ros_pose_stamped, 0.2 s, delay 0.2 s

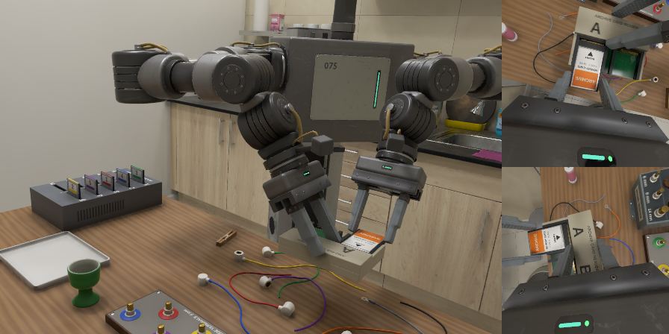R 623 -267 125, 44 37 -82, 63 -78 -1, 44. L 586 -164 121, 33 -40 -86, -78 -62 -1, 53. Camera 1181 -541 414, -93 25 -28, 24 97 5
right_pose: {position: {x: 0.6230, y: -0.2668, z: 0.1253}, orientation: {x: -0.900, y: -0.316, z: -0.282, w: 0.106}}
right_gripper: {position: 0.0440}
left_pose: {position: {x: 0.5862, y: -0.1643, z: 0.1214}, orientation: {x: 0.868, y: -0.418, z: 0.243, w: 0.113}}
left_gripper: {position: 0.0527}

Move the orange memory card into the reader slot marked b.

right_pose: {position: {x: 0.6244, y: -0.2703, z: 0.1264}, orientation: {x: -0.901, y: -0.313, z: -0.284, w: 0.098}}
right_gripper: {position: 0.0340}
left_pose: {position: {x: 0.5566, y: -0.1268, z: 0.1197}, orientation: {x: 0.869, y: -0.421, z: 0.236, w: 0.109}}
left_gripper: {position: 0.0433}
